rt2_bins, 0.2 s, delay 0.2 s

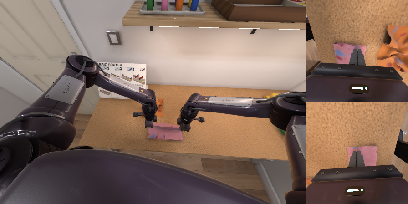R 439 -102 46, -4 -1 -100, -98 -19 4, 2. L 405 115 45, -4 -1 -100, 98 19 -4, 2. Base. Camera 128 19 728, 57 15 -81, 26 -97 0

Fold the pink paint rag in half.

0 130 129 123 128 128 128 255 131 128 122 128 128 128 255 128 128 128
